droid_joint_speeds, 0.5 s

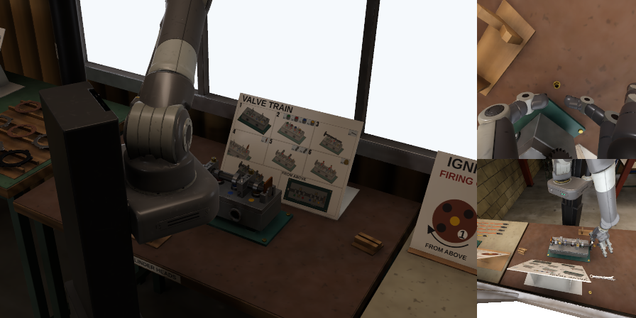R joints -51 57 25 111 -62 29 39, 201 457 56, 0 0 -100, 32 95 0, 26, tips 0 -26 158, 30 124 157, 0 23 160, -30 124 157. Torso joints 931. Base. Camera -316 -1042 1078, 41 76 -51, 88 -47 0

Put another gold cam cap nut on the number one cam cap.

[-0.03, 0.05, -0.04, -0.03, -0.02, -0.04, 0.04, 0.83, 0.000, 0.000, 0.000, 0.000, 0.000, 0.000, 0.000, 0.000, 0.000, 0.000, 0.000, 0.000, 0.000, 0.000, 0.000, 0.000]
